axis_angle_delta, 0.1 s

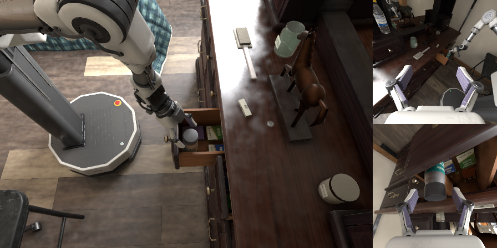R 518 -448 200, 43 -36 -83, 65 76 0, 77. L 553 282 660, 34 -86 -39, -89 -43 17, 96. Camera 442 -759 915, 10 44 -89, 98 -22 1

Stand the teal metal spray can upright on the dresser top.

right position: 1.0 -0.9 -2.3; rotation: 0.75 -0.27 0.61 0.2
left position: 0.0 0.0 0.0; rotation: -0.24 -0.94 -0.26 0.1
